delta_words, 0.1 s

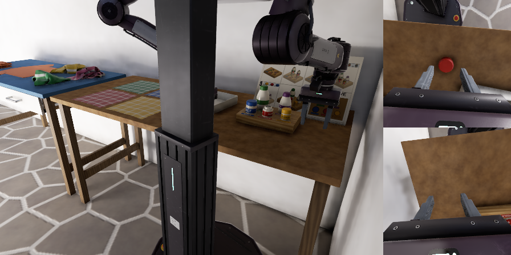R 406 329 768, 0 100 0, -83 0 56, 58. L 41 372 957, 0 100 0, -83 0 56, 57. Base. Camera 1232, 0 41 91, 100 1 0

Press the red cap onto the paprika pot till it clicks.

R tipaway 0 L right 2 down 11 away 1 tipaway 0 B500500500
